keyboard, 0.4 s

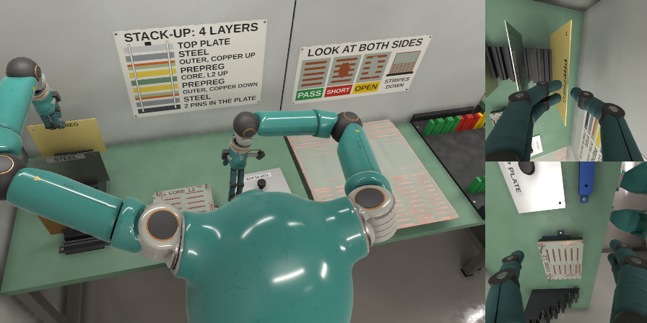R -11 929 741, -18 98 -3, 21 1 -98, 126, tips 0 -75 146, 12 74 147, -12 74 147. L -528 773 836, -8 94 33, -20 -34 92, 13, tips 0 16 146, 12 -14 146, -12 -15 146. Base. Camera 1115, 2 75 66, 100 -3 0

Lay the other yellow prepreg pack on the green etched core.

L> f4 w3
